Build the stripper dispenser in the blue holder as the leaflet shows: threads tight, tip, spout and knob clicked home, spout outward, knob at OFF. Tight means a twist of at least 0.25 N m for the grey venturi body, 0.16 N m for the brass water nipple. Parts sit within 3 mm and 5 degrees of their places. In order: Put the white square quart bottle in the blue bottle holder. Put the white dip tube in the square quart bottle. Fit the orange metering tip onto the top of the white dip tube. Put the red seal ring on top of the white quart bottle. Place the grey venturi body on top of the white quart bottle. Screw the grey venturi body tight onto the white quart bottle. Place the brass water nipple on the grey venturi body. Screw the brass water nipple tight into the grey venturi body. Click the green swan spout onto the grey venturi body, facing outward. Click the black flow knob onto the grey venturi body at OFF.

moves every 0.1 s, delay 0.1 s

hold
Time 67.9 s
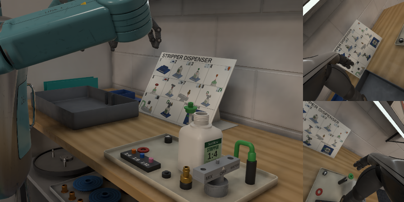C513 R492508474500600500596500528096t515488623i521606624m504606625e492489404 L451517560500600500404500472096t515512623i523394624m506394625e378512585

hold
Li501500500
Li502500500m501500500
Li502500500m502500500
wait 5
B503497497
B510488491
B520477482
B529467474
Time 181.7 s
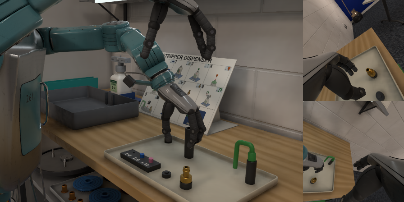C513 R516508401500600500599500510096t515488623i521606624m504606625e458493343 L523565429499600501416499554046t515483625i524422626m507423626e475510507

L506506483499504499500e496519481
L504503493e498510491
hold
hold
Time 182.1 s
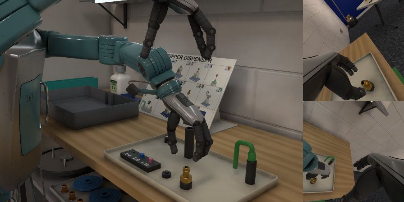C513 R516508401500600500599500510096t515488623i521606624m504606625e458493343 L525567422499600500418500558046t515483625i524422626m507423626e474515502

hold
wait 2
L500501501
hold
hold
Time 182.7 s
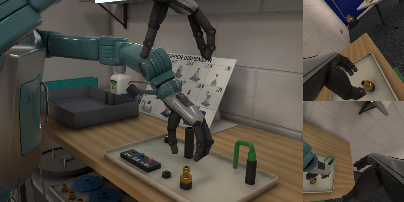C513 R516508402500600500599500510096t515488623i521606624m504606625e458493343 L525567422500600500418500558046t515483625i524422626m507423626e474515503

hold
L500506500t500499500i500501500m500501500
L501513500t500495499i500503499m500503499
L501521500t500497500i500503500m500503500
L501526500t500497500m500502500
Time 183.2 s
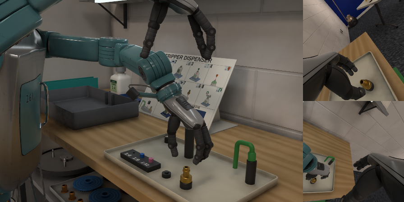C513 R516508401500600500599500510096t515488623i521606624m504606625e458493343 L525571423500600500418500558041t515481624i524424625m507425625e473518502

L501527500t500493499i500503500m500503499e496521496
L501522500t500499500i500501500m500501500e496519496
L500514500t500501500i500501500
L500507500
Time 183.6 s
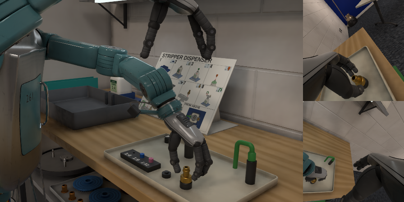C513 R516508401500600500599500510096t515488623i521606624m504606625e458493343 L526581422500600500418500558035t515477624i524427625m507427625e472525501

L500503500501500500500
Lt500501500
hold
hold
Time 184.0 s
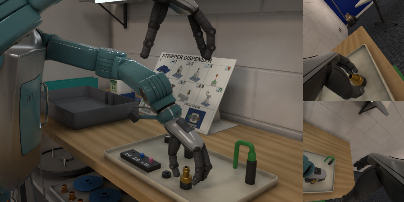C513 R516508401500600500599500510096t515488623i521606624m504606625e458493343 L526582422500600501418499558038t515479624i524427626m507427625e472525500

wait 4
L500500499t500495500i500505500m500505500
hold
Li500506500m500505500
Lt500496500i500506500m500505500
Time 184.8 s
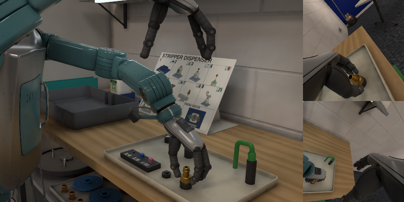C513 R516508401500600500599500510096t515488623i521606624m504606625e458493343 L526582422500600501418499558028t515475624i524432626m507431625e472525500

Lt500496500i500506500m500505500
Lt500496500i500506500m500505500
Lt500499500i500506500m500505500
Lt500498499i500502499m500502499
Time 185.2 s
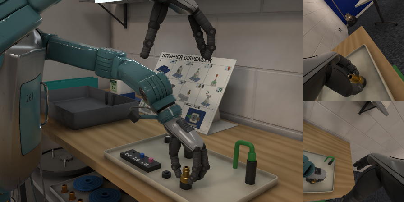C513 R516508401500600500599500510096t515488623i521606624m504606625e458493343 L526582422500600501418499558021t515473625i524438626m507436626e472525500

L500500500t500492498i499503498m500502498
Lt501487497i499504498m499504498
Li499505498
Li499506498m500506498
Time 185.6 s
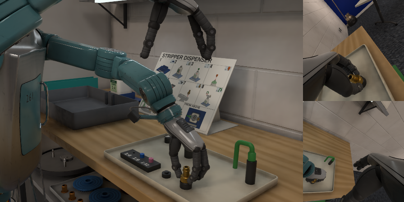C513 R516508401500600500599500510096t515488623i521606624m504606625e458493343 L526582422500600501418499558019t515471624i524438625m506436625e472525500

hold
Lt501489497
hold
hold
hold
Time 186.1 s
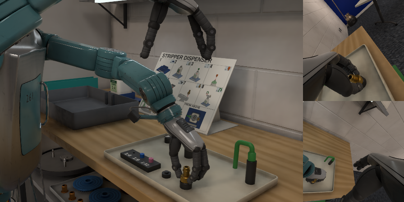C513 R516508401500600500599500510096t515488623i521606624m504606625e458493343 L526582422500600501418499558019t515471624i524438625m507437625e472525500

hold
L500498500
L500495500
L500490500
L500483500
L501481500
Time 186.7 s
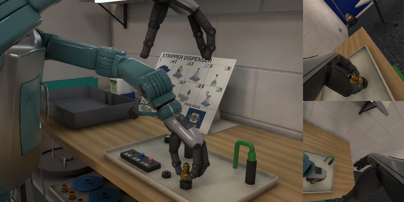C513 R516508401500600500599500510096t515488623i521606624m504606625e458493343 L526578422500600501418500558019t515471624i524438625m507437625e472523501

L501485500
L500490500
hold
hold
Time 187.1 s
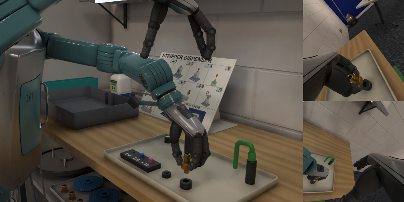C513 R516508401500600500599500510096t515488623i521606624m504606625e458493343 L526574422500600501418500558019t515471624i524438625m507437625e473521501

hold
hold
L498498507500497500500
L496496515500494500500
L494493528500489500500
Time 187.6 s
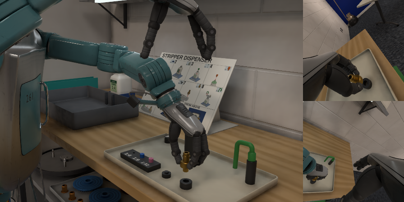C513 R516508401500600500599500510096t515488623i521606624m504606625e458493343 L525573424500600501417499556019t515471624i524438625m507437625e473521502

L491491538500485500500e507492538
L489488549500480500500e506490545
L487487556500477501500e503490546
L486485559500476501500e500491544
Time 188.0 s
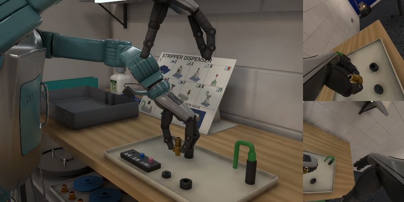C513 R516508401500600500599500510096t515488623i521606624m504606625e458493343 L520569444500600500405500530019t515471624i524438625m507437625e476517523

L485485560500475500500e497491543
L485485560501475500500e494492540
L486485560501475501500e492492538
L486485560501475501500e490492537
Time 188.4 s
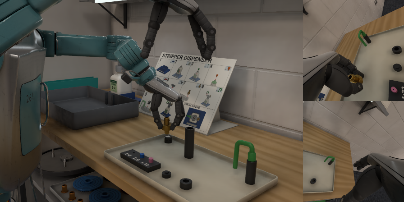C513 R516508401500600500599500510096t515488623i521606624m504606625e458493343 L514562469501600500400501495019t515471624i524438625m507437625e473514540

L486486561501475501500e488493537
L486485560501475501500e486493536
L485485560501475501500e484486535
L485485560501475501500e481471535
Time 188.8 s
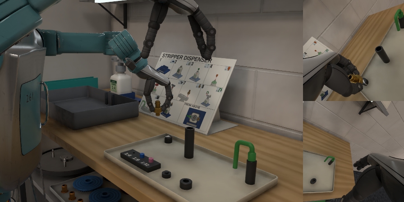C513 R516508402500600500599500510096t515488623i521606624m504606625e458493343 L509557492500600500407500464019t515471624i524438625m507437625e469512552

L486485560501475501500e477460534
L486485560500474501500e474462530
L486485561500474501500e470468530
L485485561500475501500e468477529
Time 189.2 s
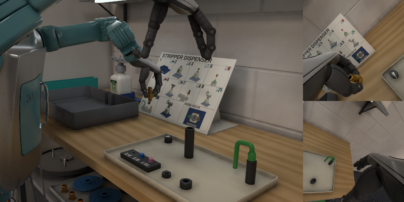C513 R516508401500600500599500510096t515488623i521606624m504606625e458493343 L502551517500600499426500433019t515471624i524438625m507437625e459499567

Re500501500 L485485560501475501500e467479526
L485486560501475501500e467483523
L486485560501475501500e466487522
L486485561500475500500e465494522
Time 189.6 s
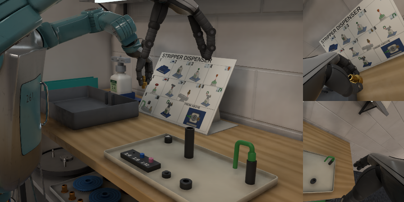C513 R516508401500600500599500510096t515488623i521606624m504606625e458493343 L495544545500600500458500409019t515471624i524438625m507437625e442489581

L486485560500475500500e467495518
L486485560501475501500e471499515
L486485560501475501500e474503513
L486486560501475500500e476506512
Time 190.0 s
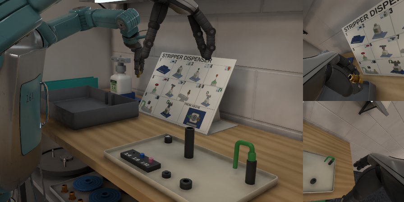C513 R516508401500600500599500510096t515488623i521606624m504606625e458493343 L489538570500600499494499400019t515471624i524438625m507437625e428489588

L486485561501475500500e480505509
L486485561501475500500e482499506
L486485560501475500500e486492502
L486485557502476501500e491488499
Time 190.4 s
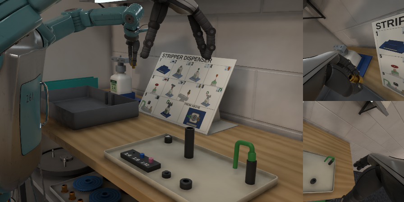C513 R516508402500600500599500510096t515488623i521606624m504606625e458493343 L483532596500600499530499404019t515471624i524438625m507437625e420489591

L487486555504477502500e498487496
L489487551506479503500e506488494
L490488548508481504500e512490493
L490489546509481505500e517491491
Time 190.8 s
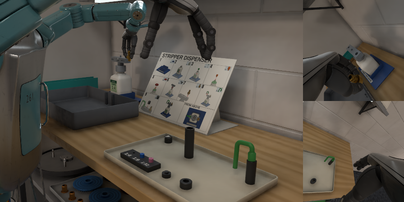C513 R516508401500600500599500510096t515488623i521606624m504606625e458493343 L477527618495600505558507418019t515471624i524438625m507437625e422484589

L491490545507482505500e521496490
L492490542504483502500e524503492
L492492539501484499500e524511494
L493494530500488499500
